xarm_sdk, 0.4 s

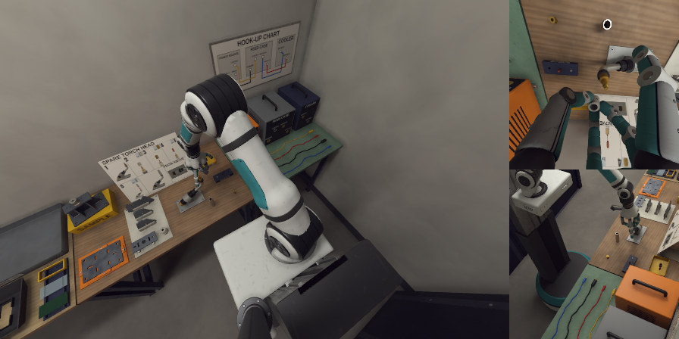R 602 160 239, 14 4 -99, 69 71 12, 12, tips 0 -15 146, 89 -29 145, 8 11 146, -8 11 147, -89 -29 145. Base. Camera 4 153 1006, 49 -27 -83, -48 -88 0
arm.set_servo_cartesian([601.9, 160.1, 238.7, 173.0, 4.1, 135.2])
arm.set_gripper_position(67)
arm.move_thumb(0.0, -15.4, 146.4)
arm.move_index(89.3, -29.2, 144.8)
arm.move_middle(8.4, 11.3, 146.0)
arm.move_ring(-7.5, 10.9, 146.6)
arm.move_little(-88.6, -29.1, 144.7)
base.move(0.0, 0.0, 0.0)

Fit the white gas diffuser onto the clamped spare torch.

arm.set_servo_cartesian([587.2, 180.2, 230.8, 180.2, -0.2, 135.8])
arm.set_gripper_position(2)
arm.move_thumb(0.0, -4.4, 140.4)
arm.move_index(88.7, -29.3, 144.8)
arm.move_middle(3.4, 4.3, 141.9)
arm.move_ring(-1.5, 1.9, 141.6)
arm.move_little(-88.9, -28.5, 144.8)
base.move(-0.1, 0.0, 0.0)
